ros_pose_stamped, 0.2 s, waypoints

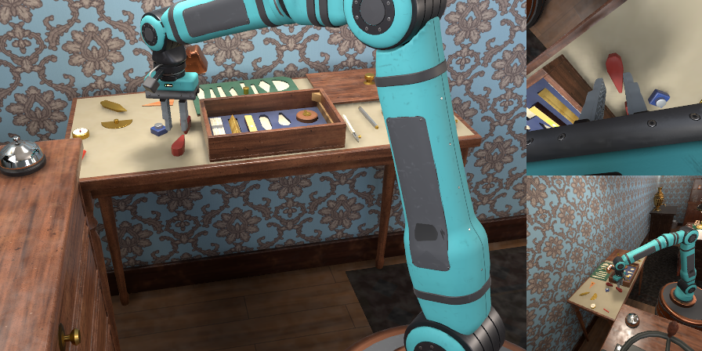R 738 228 72, -1 0 -100, 61 79 -1, 26. Camera -412 651 688, 74 -42 -53, -50 -87 -2
pose: {position: {x: 0.7378, y: 0.2284, z: 0.0720}, orientation: {x: -0.324, y: -0.946, z: 0.002, w: 0.003}}
gripper: {position: 0.0258}

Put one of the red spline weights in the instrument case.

pose: {position: {x: 0.7389, y: 0.2297, z: 0.0518}, orientation: {x: -0.326, y: -0.945, z: 0.000, w: 0.001}}
